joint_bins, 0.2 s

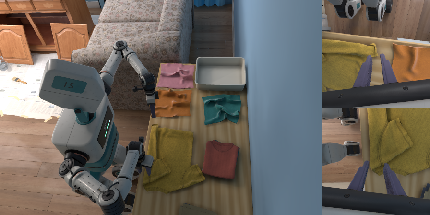R joints 113 32 -112 128 -80 71 9, 320 -107 97, 0 0 -100, 99 -15 0, 40. L joints 113 84 -115 136 -83 76 -115, 306 268 94, 2 -22 -97, -25 94 -22, 22. Torso joints 306. Base. Camera 656 -701 1493, -18 58 -79, 98 14 -11

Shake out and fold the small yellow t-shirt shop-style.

136 131 134 123 141 134 116 80 135 124 137 128 135 138 161 44 128 128 128 128
